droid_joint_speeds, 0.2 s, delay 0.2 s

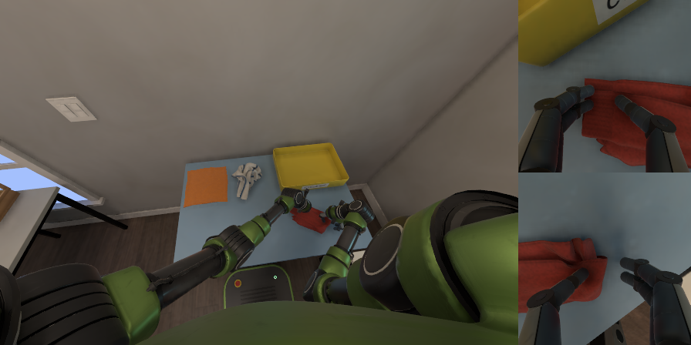R joints 46 -10 101 33 -94 84, 329 -414 813, -7 -9 -99, -63 -77 11, 44, tips 0 -32 146, 12 30 146, -12 30 147. L joints -52 29 46 34 -53 82, 453 -280 802, 35 -10 -93, -57 -82 -13, 29, tips 0 23 145, 12 -23 147, -12 -23 147. Torso joints 711. Base. Head -8 56. Camera 102 -12 1705, 55 -8 -83, -14 -99 0

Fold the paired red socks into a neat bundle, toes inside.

[0.00, 0.00, 0.00, 0.00, 0.00, 0.00, 0.65, 0.000, 0.004, -0.005, 0.000, 0.000, 0.000, 0.000, 0.000, 0.000, -0.02, 0.02, -0.04, 0.00, 0.02, 0.01, 0.85, 0.000, -0.023, 0.002, 0.000, 0.030, -0.001, 0.000, 0.028, 0.002, 0.000, 0.000, 0.000, 0.00, 0.00, 0.00]
